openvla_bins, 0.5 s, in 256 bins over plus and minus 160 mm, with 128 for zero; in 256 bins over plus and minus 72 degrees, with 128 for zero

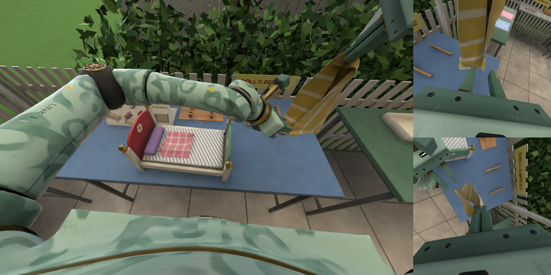R 312 -179 293, 4 24 97, 12 -96 24, 2. L 239 -40 421, 82 19 54, 20 80 -57, 29. Base. Head 4 54. Camera 1483, 0 -58 -81

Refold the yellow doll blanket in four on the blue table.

128 128 128 128 128 128 0 157 134 142 128 130 131 67 128 128 128 128 128
